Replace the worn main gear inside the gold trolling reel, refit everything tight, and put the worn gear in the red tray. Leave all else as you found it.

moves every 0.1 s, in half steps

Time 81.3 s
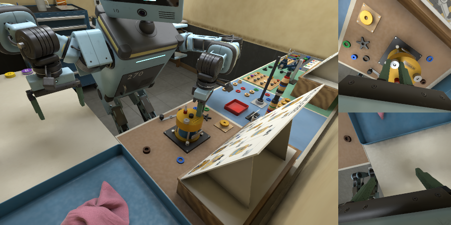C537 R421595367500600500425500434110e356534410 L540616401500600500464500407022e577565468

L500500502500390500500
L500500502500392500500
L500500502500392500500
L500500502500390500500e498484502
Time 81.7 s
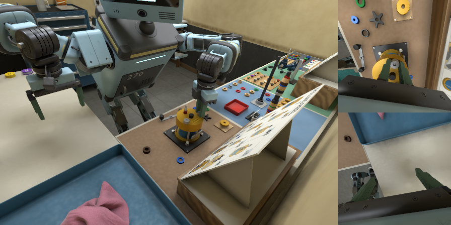C537 R421594367500600500425500434110e356534410 L540616401500600500535500406022e577563469

L500500502500390500500
L500500502500390500500
L500500502500390500500
L500500504500392500500
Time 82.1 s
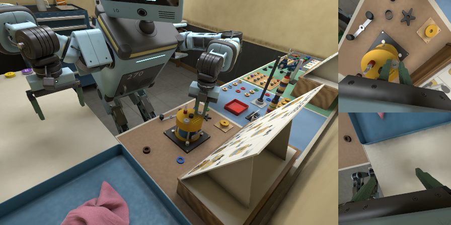C537 R421595367500600500425500434110e356533410 L540616401500600500597500474022e577560469

L500500504500390500500e496480502
L498500504502390500500
L498500504502390500500
L498500504502392500500
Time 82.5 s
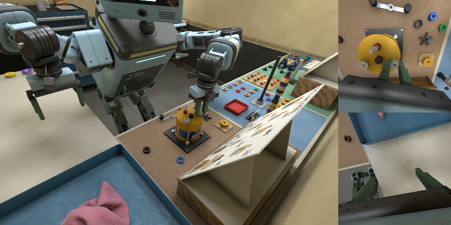C537 R421595367500600500425500434110e356534410 L540616401500600499584500555022e576557469

L498500504502392500500
L498500502502390502500
L498500502502390502500e494482502
L498500502500390500500
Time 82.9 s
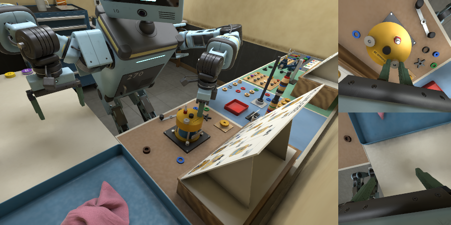C537 R421595367500600500425500434110e356534410 L540616401500600500516500599022e575553470

L498500502500390500500
L498500502500400500500
L498500502500438500500
L498500502500478500500
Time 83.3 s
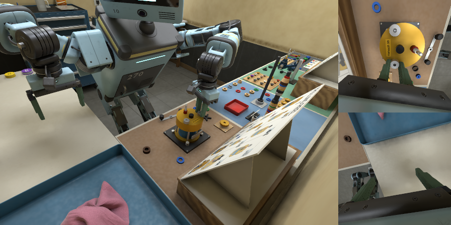C537 R421594367500600500425500434110e356534410 L540616401500600500450500587022e574550470

hold
hold
L498500502500504500511
L498500502500512500500
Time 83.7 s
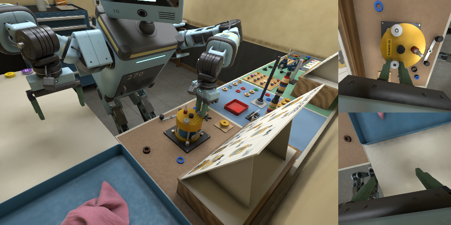C537 R421595367500600500425500434110e356534410 L540616401500600500448500585022e574550470

L498500500500550500500
L500500500500590500500e504512498
L502500500500606500500
L500500500500608500500
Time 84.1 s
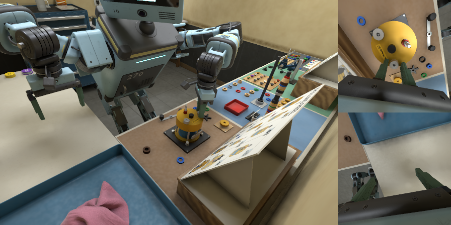C537 R421595367500600500425500434110e356534410 L540616401500600500503500600033e575552470

L500500500500608500500
L500500500500610500500
L502500500500610500500e504514498
L500500500500610500500
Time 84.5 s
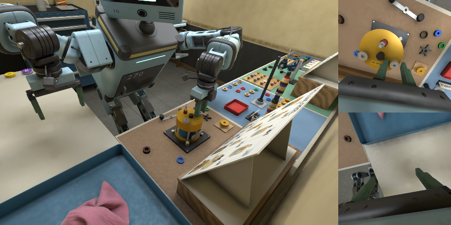C537 R421594367500600500425500434110e356534410 L540616401500600500576500565033e576557469

L500500498500610500500
L500502500500608500500
L500500500500608502500e504508502
L500500500500608500500
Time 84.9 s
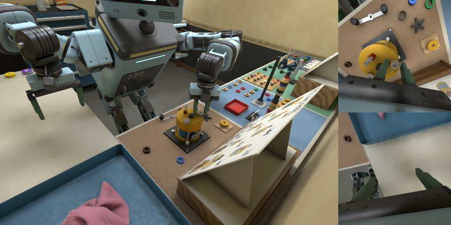C537 R421594367500600500425500434110e356533410 L540616401500600500599500488033e577559469

L500500500500610500500
L498500500500608502500
L500500500500608500500
L500500500500610500500
